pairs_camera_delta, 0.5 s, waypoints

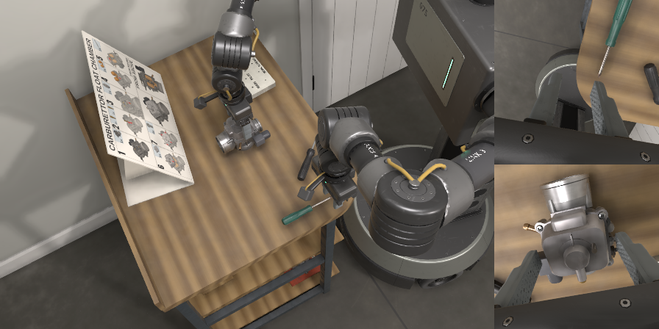R -22 -113 1355, 12 49 86, -48 -73 48, 83. L 199 75 1165, 12 50 86, -46 -74 49, 33. Base. Camera 1989, -12 -49 -86

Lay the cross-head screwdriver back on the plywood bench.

R: position x=+2 y=+8 z=+14 rotation rx=-0.1 ry=-0.1 rz=+0.1 | L: position x=+0 y=+0 z=+0
